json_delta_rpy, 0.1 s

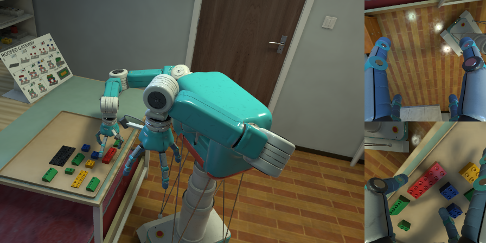R 420 -201 840, -1 -1 -100, 77 -64 0, 73, tips 0 -44 123, 96 0 109, 0 43 123, -95 0 110. L 451 314 1179, 0 0 -100, 1 -100 0, 126, tips 0 73 123, 73 0 123, 0 -73 123, -73 0 123. Base. Camera 709 817 1702, -45 -70 -55, -88 46 14

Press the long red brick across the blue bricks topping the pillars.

{"right": {"position": {"x": 0.0, "y": -0.1, "z": -8.1}, "rotation": {"roll": 0.1, "pitch": 0.2, "yaw": -0.1}, "grip": 0.57, "thumb": {"thumb_x": 0.0, "thumb_y": 2.1, "thumb_z": 0.0}, "middle": {"middle_x": 0.0, "middle_y": -2.0, "middle_z": 0.0}}}
